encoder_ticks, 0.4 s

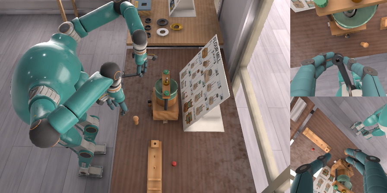R joints 152 89 -103 116 -56 95 99, 383 -253 341, 0 1 -100, -72 69 0, 36, tips 0 -27 145, 12 26 146, -12 26 146. L joints 122 52 -79 99 -72 90 -29, 466 59 240, 0 0 -100, -23 -97 0, 20, tips 0 18 144, 12 -18 146, -12 -19 146. Torso joints 428. Base. Camera 549 -874 1221, -5 62 -79, 100 3 -3
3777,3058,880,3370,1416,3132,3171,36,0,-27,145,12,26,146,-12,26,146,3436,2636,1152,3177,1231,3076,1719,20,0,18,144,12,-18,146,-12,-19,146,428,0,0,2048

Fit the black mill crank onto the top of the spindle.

3774,3057,879,3370,1415,3130,3170,36,0,-28,145,12,26,146,-12,26,146,3524,2547,1115,2994,1289,3112,2032,5,0,-4,134,12,0,139,-12,-1,139,429,0,0,2048
